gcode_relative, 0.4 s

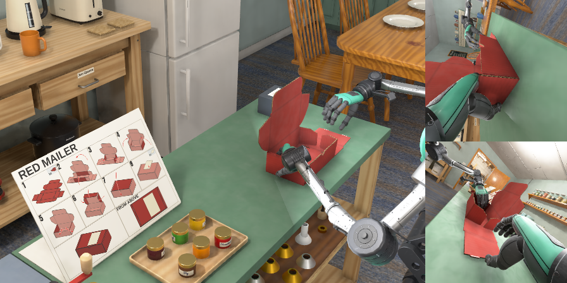R 510 -245 867, 19 54 -82, 28 77 57, 56, tips 15 12 124, 21 83 125, 4 82 125, -12 84 121, -28 86 109. L 547 101 837, 59 -12 -80, 3 99 -12, 5, tips 12 -37 123, 21 -56 123, 5 -58 124, -13 -60 122, -27 -62 109. Base. Camera -76 1454 1805, 47 -72 -50, -83 -55 1

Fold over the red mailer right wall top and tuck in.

T1 G91 G1 X-0.6 Y2.4 Z-6.4 A1.1 B-0.4 C0.0 S57.1
T2 G91 G1 X0.0 Y0.0 Z0.0 A0.0 B0.0 C0.0 S0.5
